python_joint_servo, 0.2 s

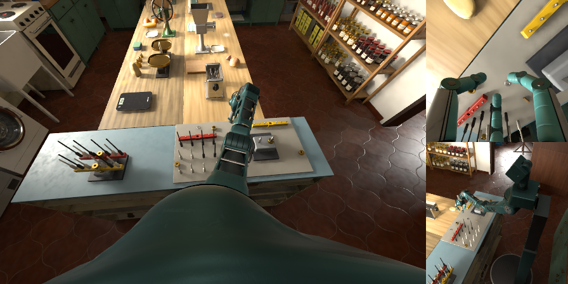R joints 22 50 49 23 -66 143, 657 -191 111, 0 0 -100, -98 -20 0, 46, tips 0 -31 152, 27 16 153, -27 16 153. Torso joints 755. Base. Camera 99 -7 775, 53 -5 -85, -10 -100 0
arm.servo_j([0.384, 0.873, 0.850, 0.401, -1.148, 2.496])
arm.gripper.move(0.046)
arm.move_thumb(0.000, -0.031, 0.152)
arm.move_index(0.027, 0.016, 0.153)
arm.move_middle(-0.027, 0.016, 0.153)
torso.move(0.755)
base.move(0.000, 0.000, 0.000)

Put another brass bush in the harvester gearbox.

arm.servo_j([0.289, 0.810, 0.929, 0.330, -1.112, 2.622])
